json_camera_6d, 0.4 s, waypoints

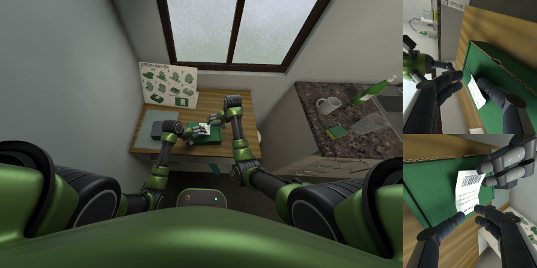R 64 -70 871, -65 28 71, -75 -39 -54, 16, tips 0 -17 145, 12 16 146, -12 16 146. L 6 -8 847, 82 -6 56, -44 56 70, 25, tips 0 22 145, 12 -20 146, -12 -20 146. Base. Camera 864, 0 -47 -88
{"right": {"position": [0.064, -0.070, 0.871], "rotation": [-0.128, 0.878, -0.460, -0.748, -0.391, -0.537], "gripper": 0.016, "thumb": [0.000, -0.017, 0.145], "index": [0.012, 0.016, 0.146], "middle": [-0.012, 0.016, 0.146]}, "left": {"position": [0.006, -0.008, 0.847], "rotation": [0.357, 0.828, -0.432, -0.442, 0.557, 0.703], "gripper": 0.025, "thumb": [0.000, 0.022, 0.145], "index": [0.012, -0.020, 0.146], "middle": [-0.012, -0.020, 0.146]}, "base": [0.000, 0.000, 0.000]}

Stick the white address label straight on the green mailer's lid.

{"right": {"position": [0.138, -0.015, 0.850], "rotation": [-0.155, 0.875, -0.458, -0.807, -0.379, -0.452], "gripper": 0.016, "thumb": [0.000, -0.017, 0.145], "index": [0.012, 0.016, 0.146], "middle": [-0.012, 0.016, 0.146]}, "left": {"position": [-0.002, -0.004, 0.856], "rotation": [0.357, 0.828, -0.432, -0.442, 0.557, 0.703], "gripper": 0.017, "thumb": [0.000, 0.020, 0.146], "index": [0.012, -0.017, 0.147], "middle": [-0.012, -0.017, 0.147]}, "base": [0.000, 0.000, 0.000]}
